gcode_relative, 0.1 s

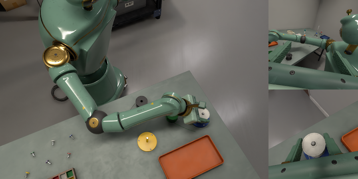R 785 -140 61, 67 38 -64, 50 -86 1, 53. L 405 131 354, -12 -99 -8, -99 11 5, 110. Camera 689 -535 908, -24 39 -89, 89 45 -4

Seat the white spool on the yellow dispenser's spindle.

T1 G91 G1 X0.1 Y-0.1 Z15.2 A0.0 B0.0 C0.0 S43.4
